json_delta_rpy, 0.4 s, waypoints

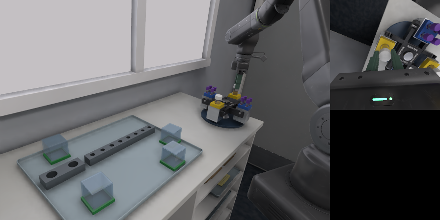R 610 -188 969, -1 0 -100, -81 59 0, 28. Base. Camera -130 561 1264, 81 -41 -42, -41 -91 8

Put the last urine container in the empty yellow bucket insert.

{"arm": {"position": {"x": -0.9, "y": -0.1, "z": -14.5}, "rotation": {"roll": -0.1, "pitch": -0.1, "yaw": 0.0}, "grip": 0.21}, "base": {"forward": 0.0, "left": -0.1, "turn_left": 0.0}}
